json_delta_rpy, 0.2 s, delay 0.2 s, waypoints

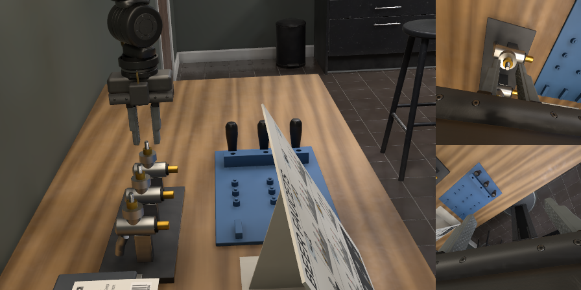R 457 20 511, 0 0 -100, 0 -100 0, 110. L 567 422 142, 0 0 -100, -93 -38 0, 26. Camera 67 1291 552, 35 -85 -40, -93 -36 -5

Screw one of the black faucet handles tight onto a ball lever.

{"right": {"position": {"x": -0.8, "y": -0.1, "z": -0.3}}, "left": {"position": {"x": -16.0, "y": -49.8, "z": 31.9}, "rotation": {"roll": 0.0, "pitch": -0.1, "yaw": 8.5}, "grip": 0.37}}
